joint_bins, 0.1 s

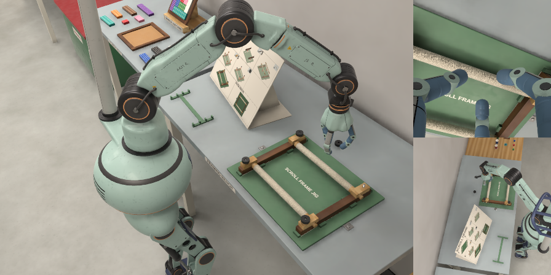R joints 36 43 81 3 52 60, 474 -348 114, -1 0 -100, -14 -99 1, 41, tips 0 -28 147, 25 14 147, -25 15 147. Torso joints 314. Base. Camera -298 -1018 1047, 33 67 -66, 86 -51 -10

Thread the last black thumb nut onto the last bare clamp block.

121 134 118 127 132 104 74 128 128 128 128 128 128 128 128 128 128 128 128 128
